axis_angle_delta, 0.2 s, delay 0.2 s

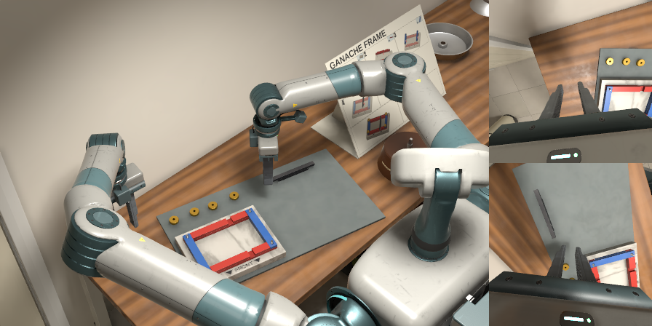R 630 -154 96, 0 0 -100, -76 65 0, 24. L 717 240 136, 0 0 -100, -10 -100 0, 38. Base. Camera -298 698 1413, 54 -45 -71, -67 -75 -3

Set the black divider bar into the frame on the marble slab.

right position: 1.5 -10.8 -2.7; rotation: -0.01 -0.01 1.00 24.9
left position: 0.0 0.0 0.0
base: 0.0 0.0 0.0
